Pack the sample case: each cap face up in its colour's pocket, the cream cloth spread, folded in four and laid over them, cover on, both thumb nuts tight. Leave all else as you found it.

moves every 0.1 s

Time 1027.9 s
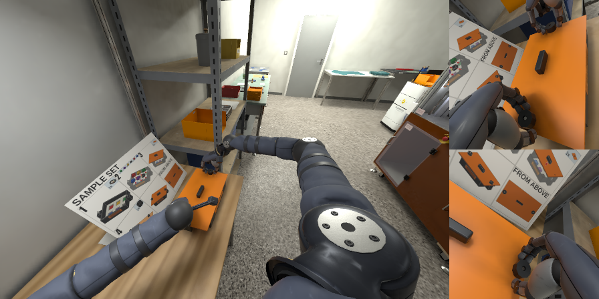C536 R480639394501600500403501524033t515522624i523571625m506571625r490539564l479539558e566570345 L462639329501600500548500412034t515477625i524429625m506428625r490460563l478461558e411597253 E459536

R499499500500462501500l500500502e480522501 L500500501499463501500r500500502e526492522
R499499499500467501500t500505500i500495500m500495500r500501502e478525500 L500500500499468500500t500495500i500504500m500505500r500500502l501500501e523491519
R501501499500480500500 L500500500500481500500
R500500499500498500500t500505500i500495500m500495500 L500500500500498501500t500495500i500504500m500505500
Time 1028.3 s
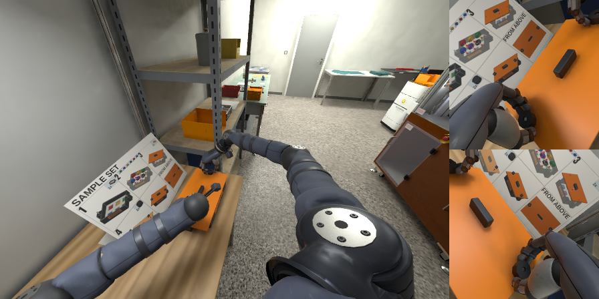C536 R480639394500600500401500487027t515525625i524567625m506568625r490540566l478539559e558578345 L462639329500600500577500436027t515474625i524432625m506431626r490460565l479461559e420593260 E459536

R499500499500519500500t500503500i500500499m500500499 L500500499500519500500t500499499i499500500m500501499e483493495
R500500499501534499500t500508498i500498499m500498499r500500498l501501499 L500500498500534500500t500495499i499502500m500503499r500499499l500500499
R500500500501538499500t502514496i499496499m500495498r500500497l501501497 L500500498500539500500t500490497i499504499m500505498r500500497l500500497
R500499500500537500500t502511497 L500500499500537500500i500505499
